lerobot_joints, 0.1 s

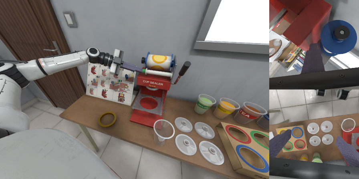R joints 155 26 -125 81 -36 102 -138, 404 -172 437, 0 0 -100, 0 100 0, 128. L joints 102 81 -99 98 145 -40 -109, 563 299 292, 60 -71 -36, 67 21 71, 0. Torso joints 298. Base. Head 34 37. Camera 141 52 521, 66 45 -60, 56 -83 0
{"right_j1.pos": 155.0, "right_j2.pos": 25.7, "right_j3.pos": -125.2, "right_j4.pos": 81.0, "right_j5.pos": -35.8, "right_j6.pos": 101.7, "right_j7.pos": -137.7, "right_grip.pos": 100, "left_j1.pos": 101.7, "left_j2.pos": 81.5, "left_j3.pos": -99.0, "left_j4.pos": 97.6, "left_j5.pos": 145.2, "left_j6.pos": -40.4, "left_j7.pos": -108.6, "left_grip.pos": 0, "t1.pos": 298.4, "forward.pos": 0.0, "left.pos": 0.0, "turn_left.pos": 0.0, "pan.pos": 34.3, "tilt.pos": 37.1}

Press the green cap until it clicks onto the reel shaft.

{"right_j1.pos": 154.9, "right_j2.pos": 25.9, "right_j3.pos": -125.3, "right_j4.pos": 81.0, "right_j5.pos": -35.9, "right_j6.pos": 101.7, "right_j7.pos": -137.8, "right_grip.pos": 100, "left_j1.pos": 100.9, "left_j2.pos": 80.9, "left_j3.pos": -98.5, "left_j4.pos": 96.9, "left_j5.pos": 146.6, "left_j6.pos": -41.4, "left_j7.pos": -110.0, "left_grip.pos": 0, "t1.pos": 298.4, "forward.pos": 0.0, "left.pos": -0.1, "turn_left.pos": 0.0, "pan.pos": 34.3, "tilt.pos": 37.1}
